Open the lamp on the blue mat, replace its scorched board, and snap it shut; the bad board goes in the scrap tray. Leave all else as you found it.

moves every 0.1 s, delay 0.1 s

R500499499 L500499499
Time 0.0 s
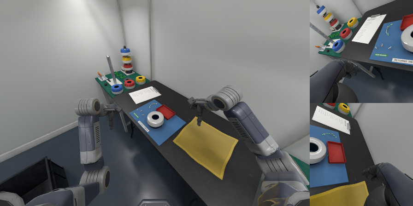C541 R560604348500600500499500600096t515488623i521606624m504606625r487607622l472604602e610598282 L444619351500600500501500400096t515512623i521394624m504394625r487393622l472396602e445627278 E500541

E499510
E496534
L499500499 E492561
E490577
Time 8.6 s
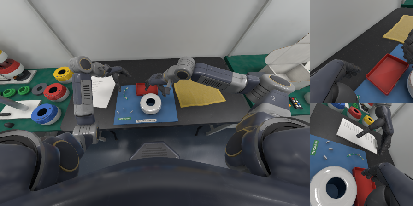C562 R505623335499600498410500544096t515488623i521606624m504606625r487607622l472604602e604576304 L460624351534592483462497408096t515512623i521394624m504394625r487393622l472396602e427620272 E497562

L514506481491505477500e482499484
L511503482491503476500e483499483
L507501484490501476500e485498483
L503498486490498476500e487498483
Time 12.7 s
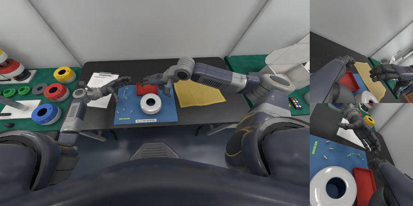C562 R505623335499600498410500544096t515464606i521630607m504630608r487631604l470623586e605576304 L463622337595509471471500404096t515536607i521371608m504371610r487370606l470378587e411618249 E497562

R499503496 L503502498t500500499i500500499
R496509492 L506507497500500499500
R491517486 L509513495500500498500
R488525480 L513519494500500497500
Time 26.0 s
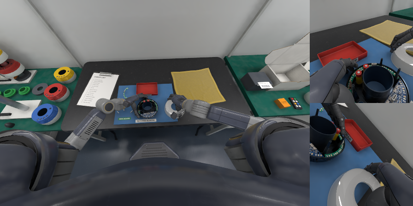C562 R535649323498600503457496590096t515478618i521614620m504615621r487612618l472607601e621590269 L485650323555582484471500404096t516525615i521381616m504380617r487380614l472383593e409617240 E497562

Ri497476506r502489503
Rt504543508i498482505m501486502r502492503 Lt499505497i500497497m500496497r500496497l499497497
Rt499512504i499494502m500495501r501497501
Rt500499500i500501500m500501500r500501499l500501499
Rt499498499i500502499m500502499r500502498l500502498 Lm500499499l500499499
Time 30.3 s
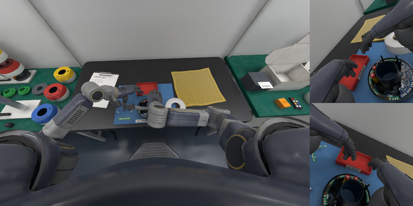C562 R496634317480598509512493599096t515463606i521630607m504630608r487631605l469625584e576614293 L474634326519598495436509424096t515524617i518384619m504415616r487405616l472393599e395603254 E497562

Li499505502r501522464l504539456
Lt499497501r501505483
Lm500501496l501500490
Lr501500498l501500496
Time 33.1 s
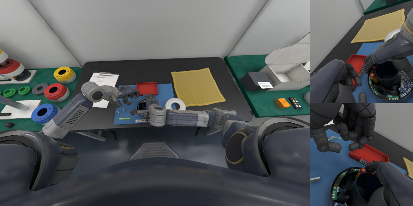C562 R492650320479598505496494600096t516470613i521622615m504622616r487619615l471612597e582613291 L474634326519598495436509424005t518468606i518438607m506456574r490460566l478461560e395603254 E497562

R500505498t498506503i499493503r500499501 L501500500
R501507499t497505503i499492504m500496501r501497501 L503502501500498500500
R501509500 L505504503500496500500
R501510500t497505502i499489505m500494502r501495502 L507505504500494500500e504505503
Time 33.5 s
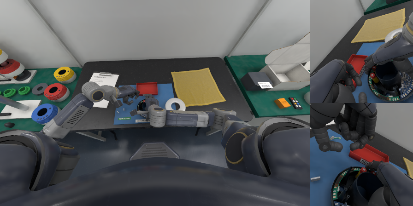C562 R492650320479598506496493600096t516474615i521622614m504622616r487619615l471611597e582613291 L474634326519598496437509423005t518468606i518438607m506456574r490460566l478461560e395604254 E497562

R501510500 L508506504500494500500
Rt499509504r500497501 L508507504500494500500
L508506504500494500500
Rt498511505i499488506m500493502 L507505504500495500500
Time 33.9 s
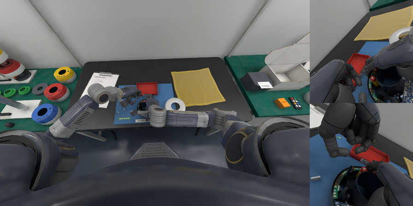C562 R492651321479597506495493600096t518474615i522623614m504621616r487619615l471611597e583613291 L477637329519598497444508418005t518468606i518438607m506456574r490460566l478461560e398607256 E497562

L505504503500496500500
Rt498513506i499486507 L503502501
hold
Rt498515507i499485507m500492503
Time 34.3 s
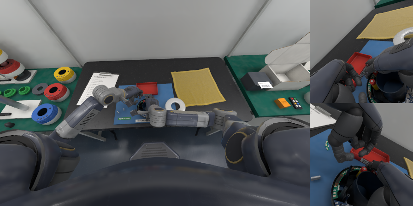C562 R492651321479597506495493600096t518474615i522623614m504621616r487619614l471611597e583613291 L479639330519598498449508415005t518468606i518438607m506456574r490460566l478461560e401609256 E497562

hold
Rt498517507i499484507
Rt498519507m500492503
hold
Rt498521508i498483507m500491503r500497501
hold
Rt498522509i498482508
Rt499524509i499481508m500490503
hold
Rt499527509i499480508 L500501500
L499501501
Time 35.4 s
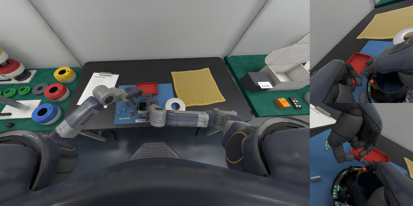C562 R492651321478597506495493600096t518474616i522622614m504621617r487618614l471611597e583613291 L479639330519598498449509415005t518468606i518438607m506456574r490460566l478461560e401609256 E497562

Rt499529509i498479508m500489503r501497502
hold
Rt499530510i498478508r501496502
Rt499531510i498477508m500488503r501495502
L502503499
Rt499534510i498476509r500495502 L503507498
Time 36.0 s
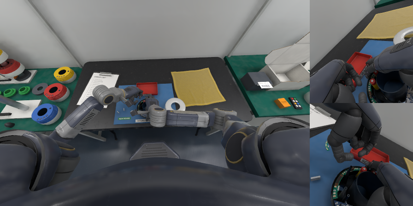C562 R492651321478597506495493600096t518475616i522622614m504620617r487618615l471611597e583613291 L479639330519598498449508415005t518468606i518438607m506456574r490460566l478461560e401609256 E497562

L503511498500500501500
Rt500536510i498475509m500487503 L503513498
Rt500537510r501495502 L502513498
L501511499
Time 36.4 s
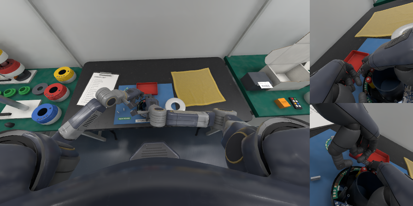C562 R492651321478597506495493600096t518475616i522622614m504620617r487618615l471611597e583613291 L480643329519598498448508415005t518468606i518438607m506456574r490460566l478461560e402611255 E497562

Rt500539510i498473509m500486503 L501507500t500500501
L500503500
Rt500541510i498472509r501494502
hold
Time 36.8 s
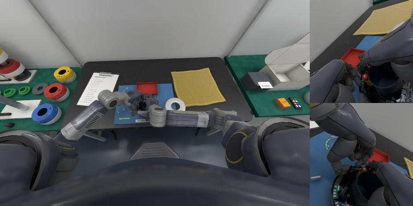C562 R492651321478597506495493600096t519476616i522622614m504620617r487618615l471611597e583613291 L481647329519598498448508415005t518467606i518438607m506456574r490460566l478461560e403612254 E497562

Rt500543511i498471510m500485504
R500510500 L500501500
L501502500t500501500
R500511500 L501504500499500499500
R500512500 L501506499
R500513500 L500506499
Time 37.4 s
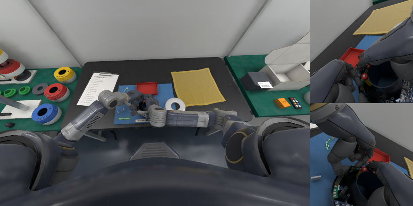C562 R492651321478597505495493600096t519476616i522623614m503621617r487618615l471611597e583613291 L481647329519598497449508415005t517468606i518438607m506456574r490460566l478461560e403612254 E497562

L500505500t501499500i500501500
R500514500 L501503500t501496500i500504500
R500515501
Li500502501
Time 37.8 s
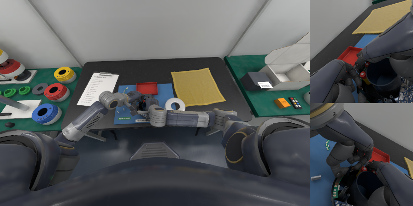C562 R492651321478597506495493600096t519476616i522623614m503621617r487618614l471611597e583613291 L481649329519598497448508415004t517467606i518439607m506457574r490460566l478461560e403612254 E497562

Lt501501500i500501499
Lt502489494i502512493m500500498r500500498l500500499
Lt504479487i505521485m500500497r500500497l501500497
Lt505474482i506525481m500500497
Lm500500497r500500497l501499497
R500515500500501499500 Lt505473481i506526480m500500497r500500497l501499497
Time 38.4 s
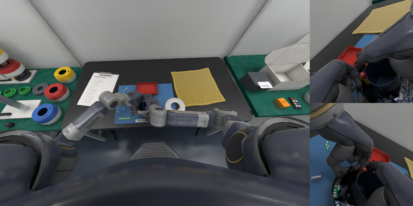C562 R492651321478597506495493600096t519476616i522623614m503621617r487618614l471611597e583613292 L481649329519598497448508415001t517465605i518441607m506456571r490460563l479461557e403612254 E497562

Lt505474481m500500497
Lm500500497r500500497l500500498
L501499501
L501495500m500500497r500499497l500500498
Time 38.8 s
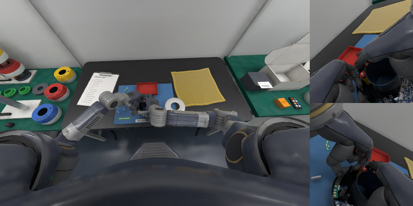C562 R492651321478597506495493600096t519476616i522623614m503621617r487618614l471611597e583613291 L481649329519598497448508415001t517464606i519440608m506456568r490460560l479460554e403612254 E497562

L501491500
L501487500
L501487500t505472478i507529476m500499498r500499499l500499499
Lt504475481i506527479r500499499
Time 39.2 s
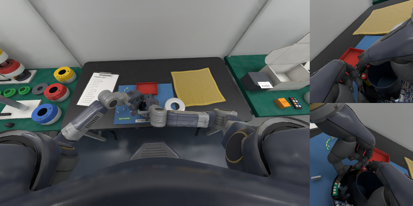C562 R492651321478597506495493600096t519476616i522623614m504621617r487618614l471611597e583613291 L481646329519598497448508415000t517463606i518440609m506456565r490459558l479460552e403612254 E497562

Lt505473480i507529477m500499498l500499499
Lt506473479i507529476r499499499l500499499
Li507529477
L500499501t505477484i506526481r499499499
L500498501t504481487i505523484r500499499
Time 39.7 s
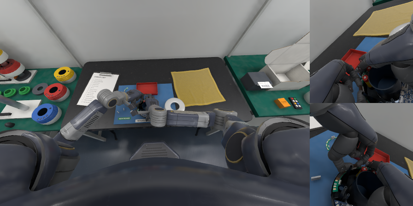C562 R492651321478597506495493600096t519476616i522623614m504621617r487618614l471611597e583613291 L481645329519598497448508415000t516463606i518440609m506455562r490458556l478458551e403611254 E497562

Lt504485491i504519488
Lt503487492i503516490
Lt502491495i502512493m500499499r500499499
Lt502496498i501508496l500499499
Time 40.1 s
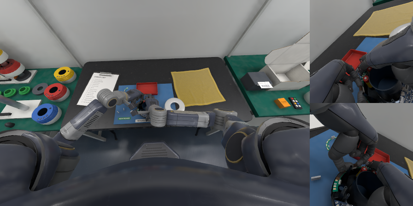C562 R492651321478597506495493600096t519476616i522623614m504621617r487618614l471611597e583613291 L481645329519598497448508415001t516464606i519441609m506455562r490457556l478458551e402611255 E497562

Rt500542510i498471510r501495502 Li501507496
R500512500t499533509i498475509m501487503r501496502 Lm500501501r500500501l500500501
R500508500t498525508i498480508m500489503r501497501 Lt502496498i501506497m500501502r500501502
R500504500t497517506i498483507m500492502r501498501 Lm500501503l501501502
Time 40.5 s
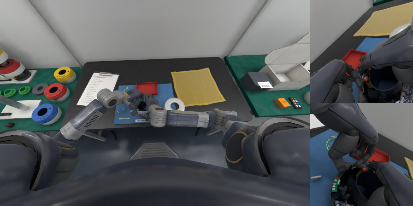C562 R492651321478597505495493600096t519476616i522623614m504621616r487618614l471611597e583613291 L481645329519598497448508415002t516465607i518442609m506454562r490456555l478457550e402611255 E497562

R500501500t497512505i499487506m500493502r501498501 Li501505497r500501502
R500500500t499505503i500494503m500497501r500499501 Lm500500502l501501501
Rt501501500i500501500m500501500r500501500e499497503 Ll501501501
R501500499t500499499i500502498m500502498r500502499l500502499 Lm500500501r500500501
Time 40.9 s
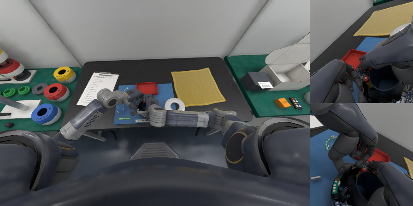C562 R492650320479598505495494600096t518475615i522623614m503621616r487619614l471611597e582613291 L481645329519598497448508415002t517465606i518442608m506455565r490458558l478459552e403611254 E497562

Rt499498498i500503497m500503497r500503497l500503497 Ll500500501
Rt499495498i500503497m500503497r500503496l500504496
Rt499488490i500507494m500508493r501507494l499512488
Rt498488488i499505495m501507492r501509492l497514485
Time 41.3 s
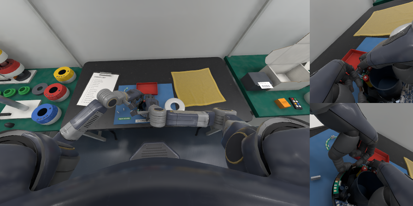C562 R492651320479598505496493600096t518475615i522627611m503625613r486622612l472612597e583613291 L481645329519598497448508415002t517465606i519442608m506455566r490458559l478459553e403611254 E497562

Ri499502497m501504495r501507494
Rt498498495i499499500m500500499l499504495
Rt499498497l499502497
Rm500499501
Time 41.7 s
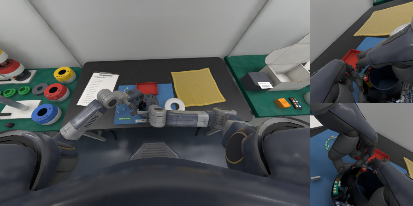C562 R492650320479598506496493600096t514464606i521630606m504631607r487631604l470624585e583613291 L481645329519598497448508415002t517465606i519442608m506455566r490458559l478459553e403611254 E497562

hold
Rt501498498 Lm500501501r500501501
hold
R501494499 Lm500500501
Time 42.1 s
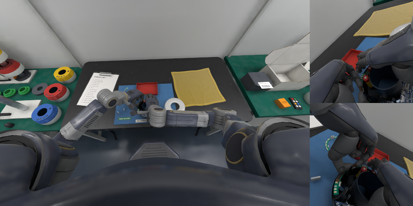C562 R492650320479598505496493600096t514463605i521630607m504630608r487631604l470623586e583613291 L481645329519598497448508415002t517465606i519442608m506456566r490458559l478459553e403611254 E497562

R502486499t501499499
R504472499t501500500 L498498500
R507459499500499499500t501501501 L494496501
R521465500500496498500e515487507 L490494502
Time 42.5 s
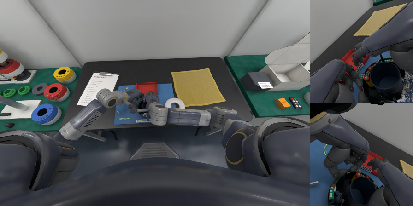C562 R494641320479598506496493600096t515463605i521630607m504630608r487631604l470623586e582612292 L480644329519598497448508415002t517466607i519442608m506456567r490459560l478459553e402611254 E497562

R539482502500492496500e541480497 L488493503
R550494504499490494500t500500501e555475485 L487493506500501500500
R553500504499490494500e557469477 L486495510501502500500
R552503504499490494500e556464472 L494497516502507502500
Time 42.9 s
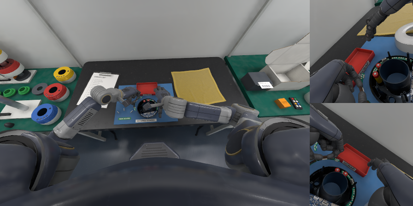C562 R511634322485599503483495598096t515464606i521630607m504630608r487631604l470623586e597604291 L475641331520598497448508415002t517466607i519442608m506456567r490459560l478459553e399608254 E497562

R552504504499489494500e551460467 L508499522503513503500
R552503504499490494500e545456465 L516500527504516503500t501495498
R550502504499490494500e536454466 L518500528505516503500t501494498m500500499r500499499
R540502503499492495500e525461474 L519499528506516503500t501493497i501506497m500500498r500499498l500500499
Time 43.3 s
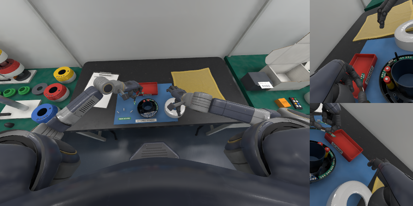C562 R534635323494600500467498594096t515463606i521630607m504630608r487631604l470623586e620587277 L478641342515599498432509427002t517465607i519442608m506456567r490459560l478459553e398603266 E497562

R527501502500495497500e515472483 L519499528505516503500i501507497m500500497l500499498
R514500501 L518500528505516502500t501492497m500499498r500499498
R505500500500499499500 L517500528505517502500i501508496m500499498
L517501527505517503500t501492496r499499498
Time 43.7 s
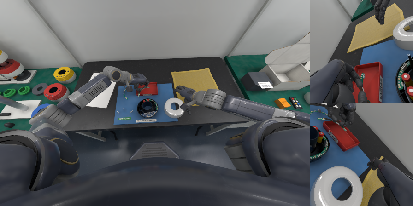C562 R544636325498600499461500592096t515463606i521630607m504630608r487631604l470623586e627574268 L486641355511599502415510448002t517465607i518442609m506455564r490457557l478458552e403597283 E497562

L517503526506515503500
L513508518504511502500t501492496
L506513507502506501500e511501508
L501511501l500500499e504502501
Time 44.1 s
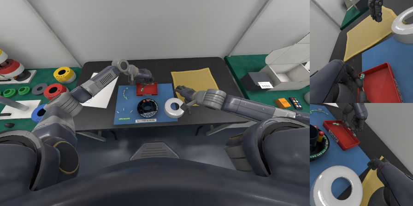C562 R544636324498600499460500592096t515463606i521630607m504630608r487631604l470623586e627573268 L492644365508600506406509466002t517465607i518442609m506455563r489457556l478458551e413594295 E497562

Lt500495497i501506497
L499501499t500496498i501504498m500501501r500500501l501501501
L499500499m500501502r500501502l501501502
Lt501495498m500501503r500501503
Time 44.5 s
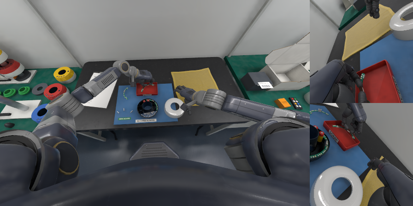C562 R544636325499600499460500592096t515463606i521630607m504630608r487631604l470623586e627574268 L492647365508599507406509467002t517466607i518442609m506455563r490457556l478459551e414595296 E497562

Ll501500502
hold
R499499499 L499498498
hold
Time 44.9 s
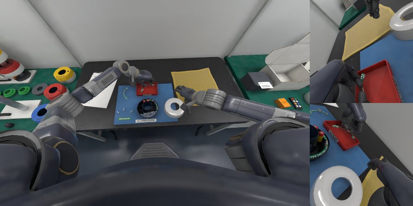C562 R544636325499600499460500592096t515463606i521630607m504630608r487631604l470623586e627574268 L492646365508599507406510467002t517465607i519442609m506456566r490458559l479459554e414595296 E497562

hold
R499500499 L500501500498501500500
L500503500496503500500
L500505500493506499500
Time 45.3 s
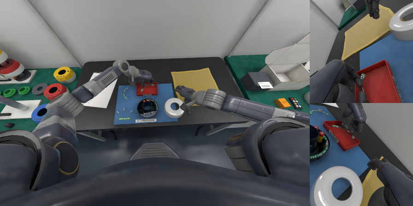C562 R544636325498600499460500592096t515463606i521630607m504630608r487631604l470623586e627574269 L492647365508600504406509468002t517465607i519442609m506456566r490458559l479459554e414594296 E497562

L501507499490508499500
L501509499492506500500
L500511499496503500500
L500511499
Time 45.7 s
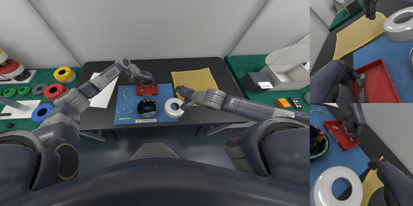C562 R544636324499600499460500592096t515463606i521630607m504630608r487631604l470623586e627574268 L492650365508599492403506476002t517465607i519442609m506456566r490458559l479459554e420594300 E497562

L500510499
L499506499500500500500
hold
hold
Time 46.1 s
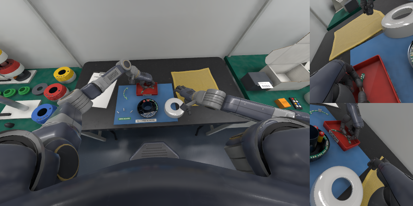C562 R544636324498600499460500592096t515463606i521630607m504630608r487631604l470623586e627574268 L492654365509599491403506476002t517465607i519442609m506456566r490458559l479459554e422595300 E497562

Lt500497498i500503498m500500501
Lt500499500i500501500m500500501
Lt500501500i500499500m500500499
Lt500502500i500498500m500500499
Lt500504501i500497500
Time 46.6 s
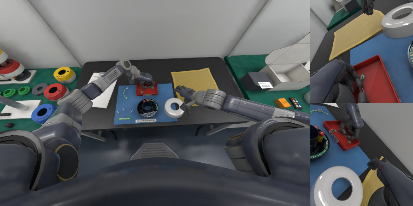C562 R544636324498600499460500592096t515463606i521630607m504630608r487631604l470623586e627574268 L492654365509599491403506476003t517466607i518441609m506456566r490458559l479459554e422595300 E497562

Lt500505501i500496500
Lt500504500i499495499m500500504r500500502l500500502
Lt500501499m500500506l500500503
Lm500500506
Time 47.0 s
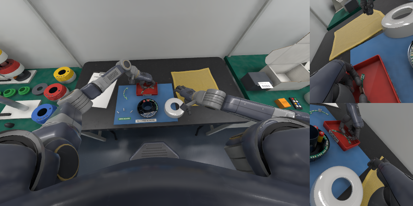C562 R544636324498600499460500592096t515463606i521630607m504630608r487631604l470623586e627574268 L492654365509599491403506476010t517471607i518436608m506456568r490458560l478459555e422595300 E497562

Lm500500505r500500502
Ll500500502
Lr500500502
Li500501500r500500502
Ll500501501
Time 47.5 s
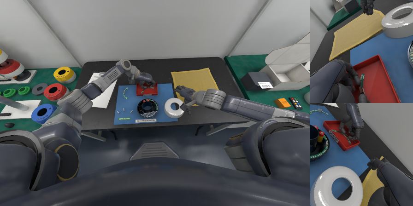C562 R544636324498600499460500592096t515463606i521630607m504630608r487631604l470623586e627574268 L492654365509599491403506476010t517471606i517434608m506456574r490458563l478459558e422595300 E497562

hold
Lr500501501
L500498499l501501501
L500494499r500501501
L500487499r500501501
L499477499e494489504
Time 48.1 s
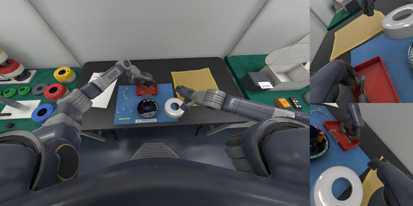C562 R544636324498600499460500592096t515463606i521630607m504630608r487631604l470623586e627574268 L492652365509599491403506476010t517471606i517435608m506456574r490459565l478461559e422595301 E497562

L499470499e492485505
L500474499
L500483499
L500491499
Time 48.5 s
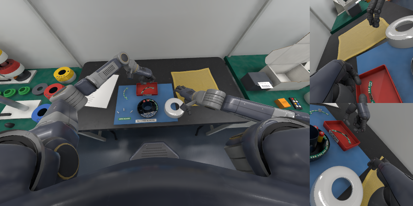C562 R544636324498600499460500592096t515463606i521630607m504630608r487631604l470623586e627574268 L492642365509599491403506476010t517471606i517435608m506456574r490460566l479461560e419590302 E497562

hold
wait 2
Lt501501501i500499502
Lt501507509i498491511
Lt501522517i497476517
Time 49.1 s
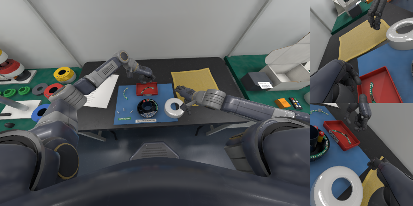C562 R544636324498600499460500592096t515463606i521630607m504630608r487631604l470623586e627574268 L492640365509599491403506476011t517471607i517434610m506456574r490460566l479461560e419589302 E497562

Lt499530516i498467513
Lt499533507i500474504
Lt498521500i501484498
Lt498511498
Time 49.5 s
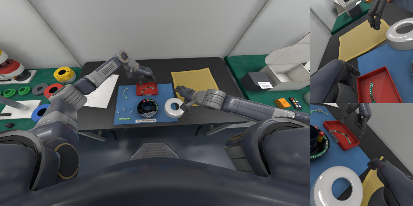C562 R544636324498600499460500592096t515463606i521630607m504630608r487631604l470623586e627574268 L492641365509599491403506476062t517505624i515400625m506456574r490460566l479461560e419589302 E497562

hold
Lt499502500
Lt500499501i500501501
L497499498500499500500t500485502i500516502
L495499498499496499500t500484501i500518502
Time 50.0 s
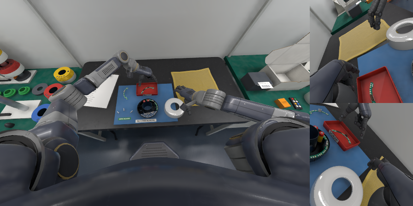C562 R544636324498600499460500592096t515463606i521630607m504630608r487631604l470623586e627574268 L492641365509599491403506476072t515512623i515395623m506456574r490460566l479461560e419589302 E497562

L490500497499492499500
L485499496499488499500i500510500
L482499496499485498500i500512500
L480499496499483498500t500499498i500511500e479505481
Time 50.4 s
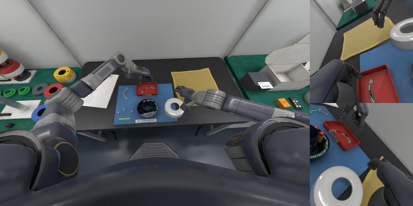C562 R544636324498600499460500592096t515463606i521630607m504630608r487631604l470623586e627574268 L488640364511599491407507465045t515495626i515414626m506456574r490460566l479461560e414591298 E497562

L480499495498483498500t500490500i500511500e480504481
L480499495498483498500t500488500i500512500e483505481
L481499495498483498500t500489500i500512500e485505480
L481499495499483498500t500490500i500506500e486505480
